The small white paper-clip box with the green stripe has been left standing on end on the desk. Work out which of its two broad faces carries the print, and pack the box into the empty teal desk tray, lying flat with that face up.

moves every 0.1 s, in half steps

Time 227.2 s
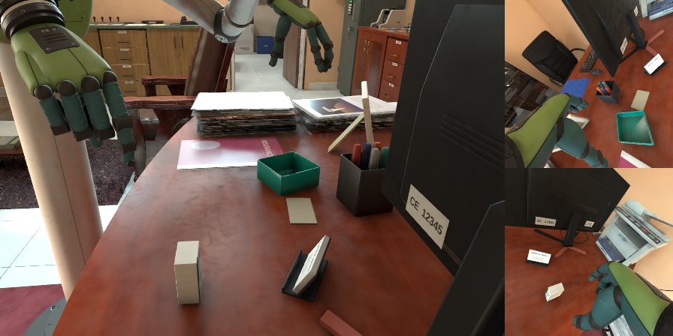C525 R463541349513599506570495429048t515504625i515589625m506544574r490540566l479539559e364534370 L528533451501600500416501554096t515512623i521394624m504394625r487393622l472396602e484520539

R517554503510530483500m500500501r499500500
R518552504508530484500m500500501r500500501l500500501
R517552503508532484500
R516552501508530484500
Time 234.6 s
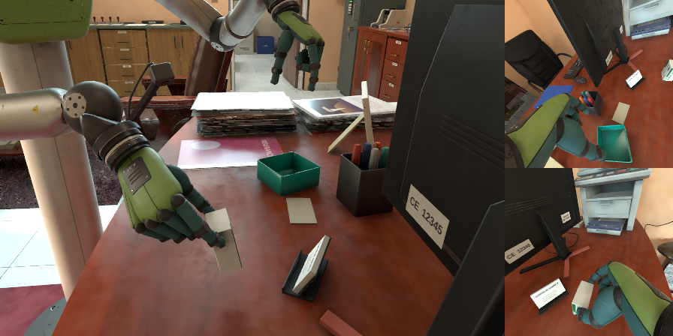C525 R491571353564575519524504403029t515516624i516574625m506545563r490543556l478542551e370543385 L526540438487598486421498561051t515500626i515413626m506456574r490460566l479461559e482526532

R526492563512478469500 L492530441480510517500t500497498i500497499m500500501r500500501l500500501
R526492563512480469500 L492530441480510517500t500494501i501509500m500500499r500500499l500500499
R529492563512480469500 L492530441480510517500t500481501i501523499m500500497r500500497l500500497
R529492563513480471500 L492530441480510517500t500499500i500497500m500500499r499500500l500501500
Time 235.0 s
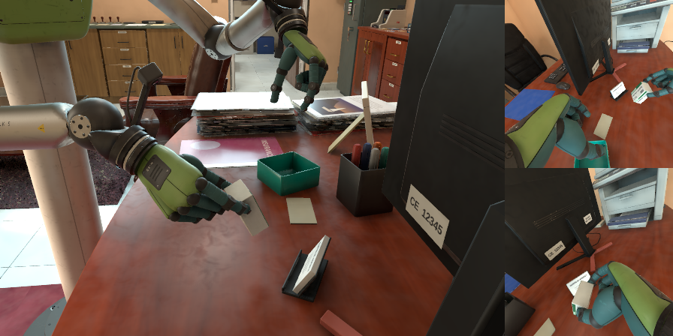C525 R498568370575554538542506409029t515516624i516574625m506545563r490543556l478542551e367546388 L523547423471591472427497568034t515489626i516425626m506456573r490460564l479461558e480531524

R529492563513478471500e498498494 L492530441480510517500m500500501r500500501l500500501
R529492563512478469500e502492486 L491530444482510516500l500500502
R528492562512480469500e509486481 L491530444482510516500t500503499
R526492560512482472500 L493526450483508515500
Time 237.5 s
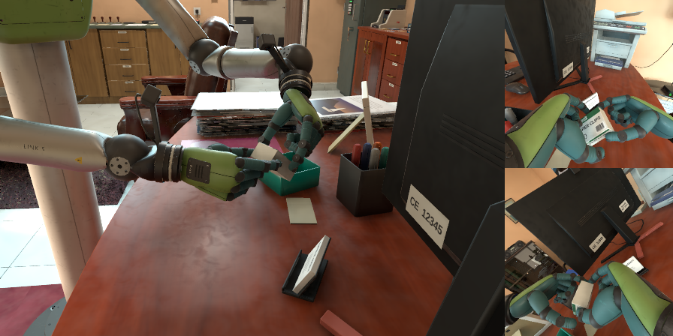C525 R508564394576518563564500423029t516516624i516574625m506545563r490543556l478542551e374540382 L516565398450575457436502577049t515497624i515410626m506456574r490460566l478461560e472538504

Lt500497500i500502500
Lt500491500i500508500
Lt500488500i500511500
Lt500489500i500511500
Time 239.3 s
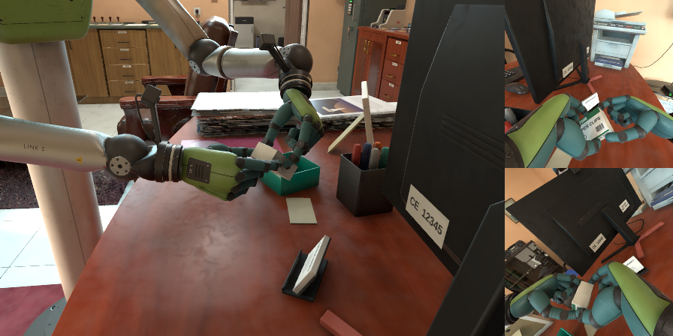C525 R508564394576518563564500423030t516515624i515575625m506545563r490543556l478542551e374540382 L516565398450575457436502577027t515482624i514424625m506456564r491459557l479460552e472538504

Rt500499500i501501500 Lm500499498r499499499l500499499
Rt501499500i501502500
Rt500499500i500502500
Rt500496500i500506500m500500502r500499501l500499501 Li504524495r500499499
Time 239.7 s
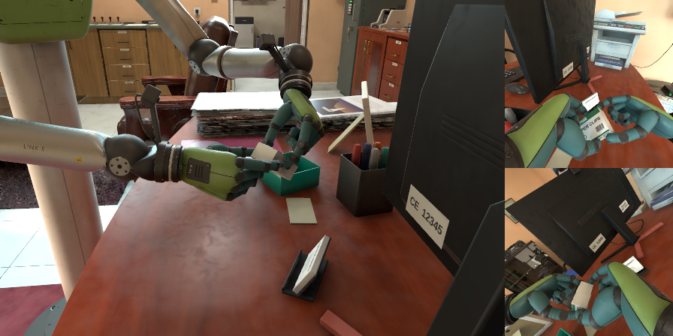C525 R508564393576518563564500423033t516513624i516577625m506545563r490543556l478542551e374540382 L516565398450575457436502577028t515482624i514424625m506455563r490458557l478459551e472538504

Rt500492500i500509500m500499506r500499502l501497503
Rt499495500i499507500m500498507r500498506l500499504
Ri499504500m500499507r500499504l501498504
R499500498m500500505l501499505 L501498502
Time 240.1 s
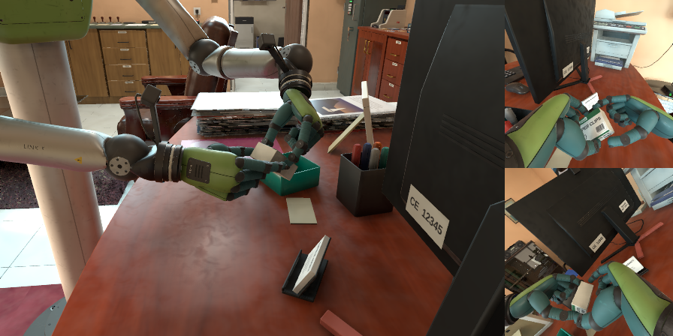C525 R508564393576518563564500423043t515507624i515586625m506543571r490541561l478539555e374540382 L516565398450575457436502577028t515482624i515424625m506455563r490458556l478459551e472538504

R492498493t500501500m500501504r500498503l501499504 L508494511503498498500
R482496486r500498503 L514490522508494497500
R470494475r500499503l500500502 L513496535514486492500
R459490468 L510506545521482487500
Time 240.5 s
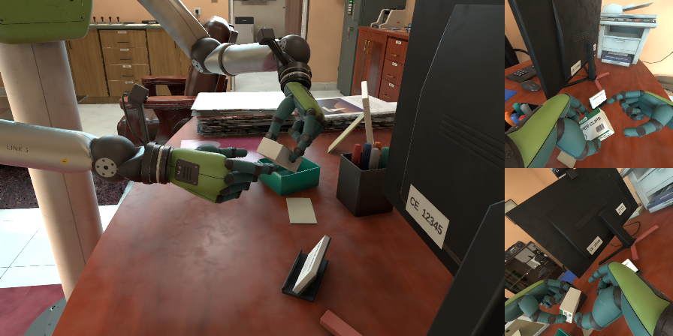C525 R503563389576518563564500423043t515507624i515586625m506544574r490539564l478539559e370540379 L518564404457581460431499572028t515482624i515424625m506455563r490458556l478459551e473538508

R452488461 L507512550524480485500
R449488458r500501501 L509514550524478485500
R454488461r500501501 L509516550524478485500
R462490468r500501501 L509516550525478484500
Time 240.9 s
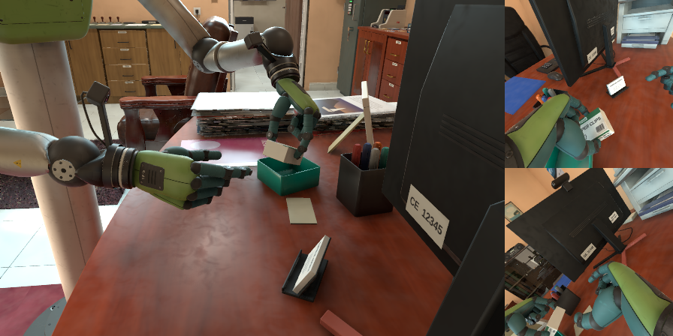C525 R494561381576518563564500423043t515507624i515586625m506544574r490540565l478539560e359537371 L521567415471590468421496561028t515482624i515424625m506455563r490458556l478459551e472539517

R471492477 L508514549525478484500
R481494484 L511514549525478484500
R491498491 L511516549525478484500
L510516547525478484500
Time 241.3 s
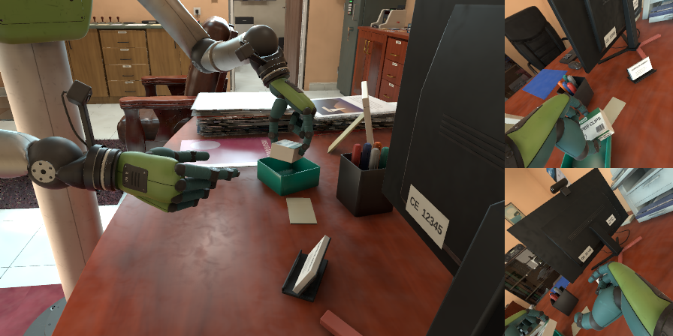C525 R490560378576518563564500423043t515507624i515586625m506544574r490540566l478539560e355534368 L524571427489598484410496544028t515482624i515424625m506455563r490458556l478459551e471540522

R500500500 L509516546524480485500
L509514543522482486500
L506510532517486490500
L504506519511492492500
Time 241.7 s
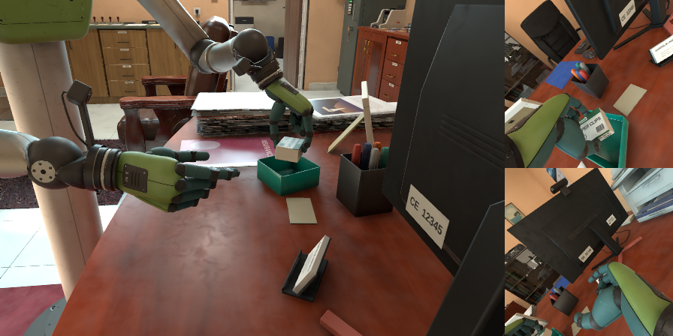C525 R490560378576518563564500423043t515507624i515586625m506544574r490540566l478539560e355534368 L526574436499600498405500532028t515482624i515424625m506455563r490458556l478459551e470540523

L503504510506496495500
hold
L500500500
hold
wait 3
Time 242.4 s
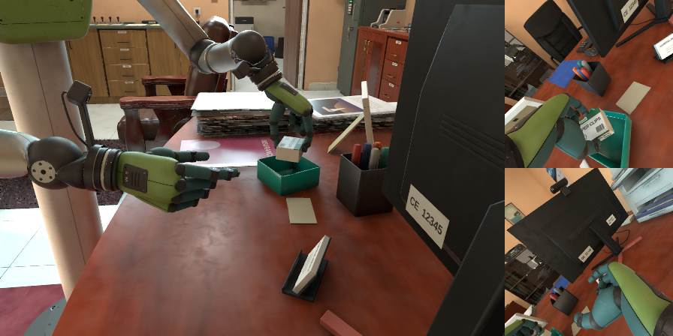C525 R490560378576518563564500423043t515507624i515586625m506544574r490540566l478539560e355534368 L526574437500600500405500531028t515482624i515424625m506455563r490458556l478459551e470540523

hold
L497516500
L493532500
L494542502
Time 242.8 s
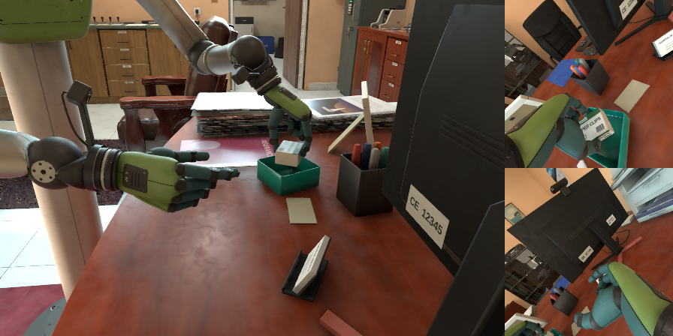C525 R490560378576518563564500423043t515507624i515586625m506544574r490540566l478539560e355534368 L525578437500600500405500531028t515482624i515424625m506455563r490458556l478459551e468541524

L500544500
L500546500
L499542498
L499532498
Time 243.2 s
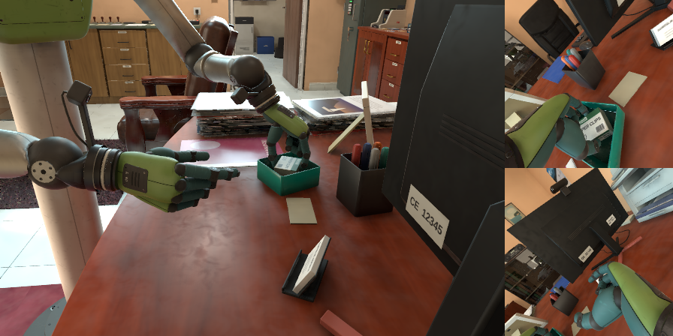C525 R490560378576518563564500423043t515507624i515586625m506544574r490540566l478539560e355534368 L525587437500600500405500531028t515482624i515424625m506455563r490458556l478459551e466543523

L500520500
L501510502
hold
hold
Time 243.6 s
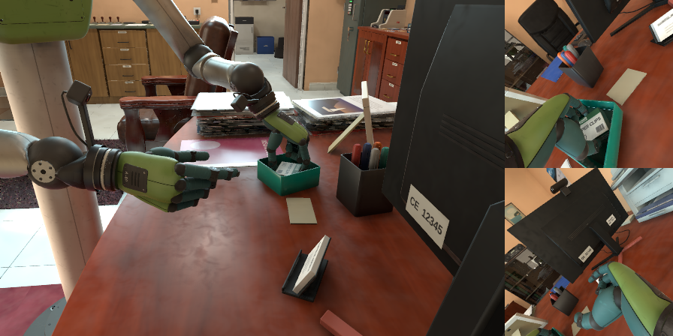C525 R489560378576518563564500423043t515507624i515586625m506544574r490540566l478539560e355534368 L525590437500600500405500531028t515483624i515424625m506455563r490458556l478459551e465544523

Lt501488498i501512498
Lt500499500i500500501
Lt500501500i500499500
L498502501t500501500i500499500
Lt500501500i500499500
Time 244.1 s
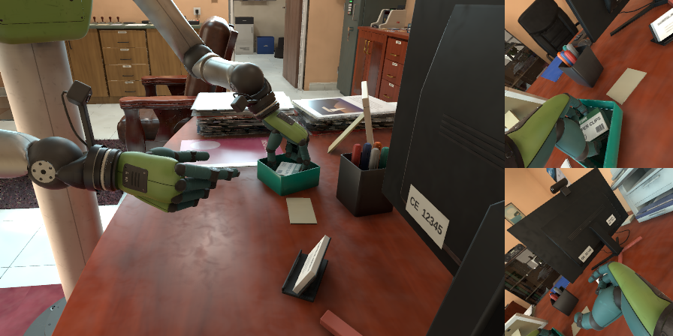C525 R490560378576518563564500423043t515507624i515586625m506544574r490540566l478539560e355534368 L525591437500600500405500531032t515485624i515421626m506455563r490458556l478459551e465544523

Lt500502500i500498500
Lt500506500i500494500m500501504r500500503l500500502
Lt500505500m500501506r500501504l500501503
Lt500503500i500498500m500500506r500503504l501502506
Lm500500506r500501505
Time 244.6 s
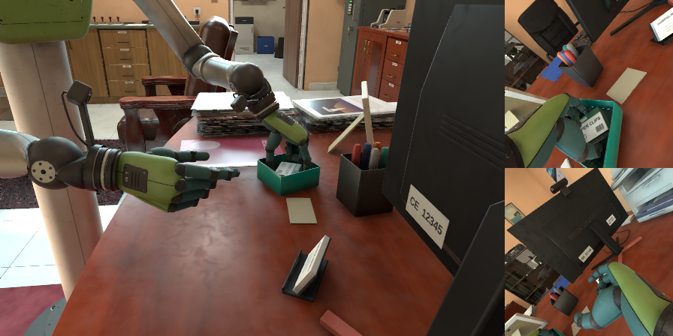C525 R490560378576518563564500423043t515507624i515586625m506544574r490540566l478539560e355534368 L525591437500600500405500531039t515490624i515416626m506456568r490459560l478460555e465544523

L502488499m500500505r500500504l500500503
L502470499m500500504r500499503l500500502
L500446500r500500502l500500502
L497424502r500500502e524482505
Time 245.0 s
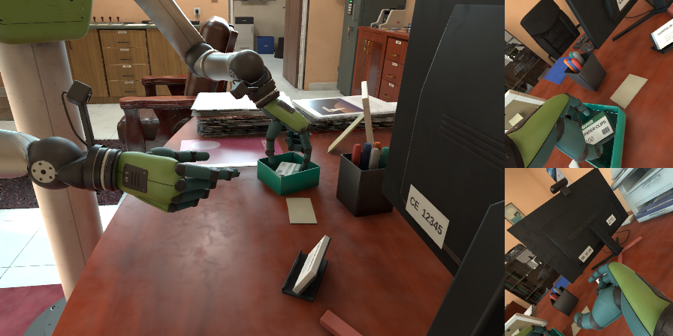C525 R490560378576518563564500423043t515507624i515586625m506544574r490540566l478539560e355534368 L525584437500600500405500531039t515490624i515417626m506456574r490459564l478461559e466543524

L486414505
L470412510501500502500
L456410515
L449416518
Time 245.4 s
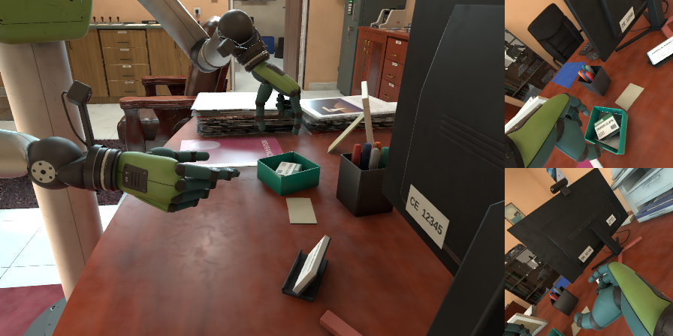C525 R490560378576518563564500423043t515507624i515586625m506544574r490540566l478539560e355534368 L518562440500600500405500531039t515490624i515417626m506456574r490459566l478460559e470540526

L453430517
L464450512
L478472507
hold
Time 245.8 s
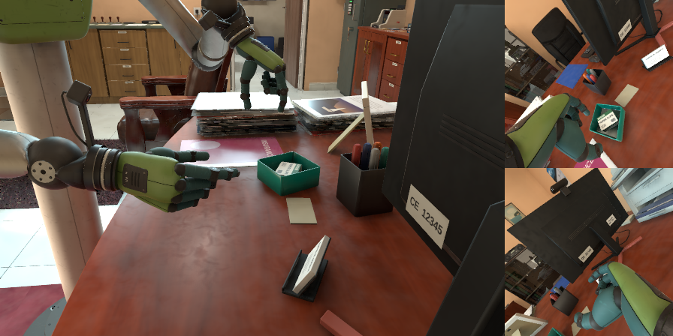C525 R490560378576518563564500423043t515507624i515586625m506544574r490540566l478539560e355534368 L511553442500600500405500531039t515490624i515417626m506456574r490459566l478460559e470539527

hold
hold
hold
hold
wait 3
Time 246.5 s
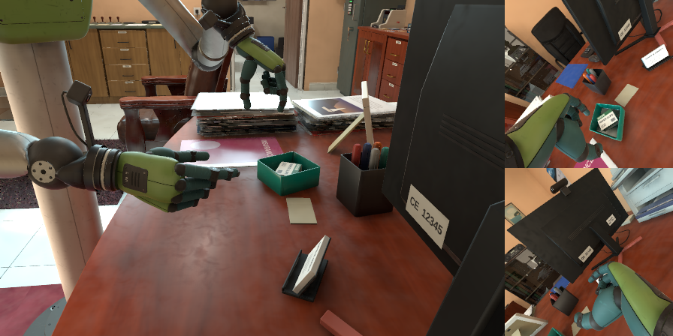C525 R490560378576518563564500423043t515507624i515586625m506544574r490540566l478539560e355534368 L511553442500600500405500531039t515490624i515417626m506456574r490459566l478460559e470539526

hold
hold
hold
hold
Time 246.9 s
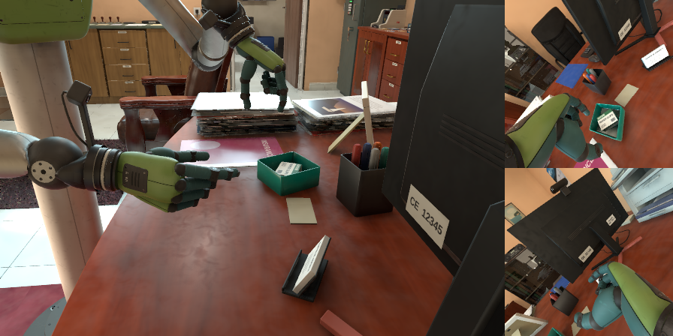C525 R490560378576518563564500423043t515507624i515586625m506544574r490540566l478539560e355534368 L511553442500600500405500531039t515490624i515417626m506456574r490459566l478460559e470539526

hold
hold
hold
hold
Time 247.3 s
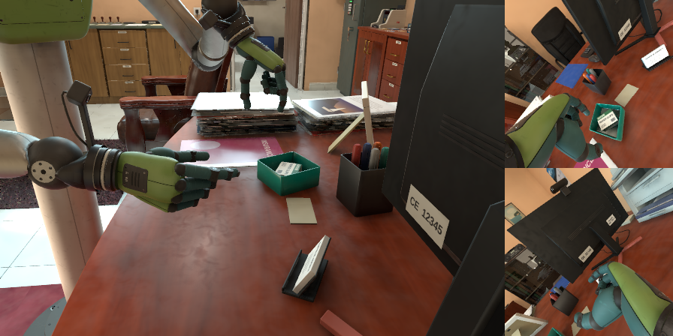C525 R490560378576518563564500423043t515507624i515586625m506544574r490540566l478539560e355534368 L511553442500600500405500531039t515490624i515417626m506456574r490459566l478460559e470539526

done
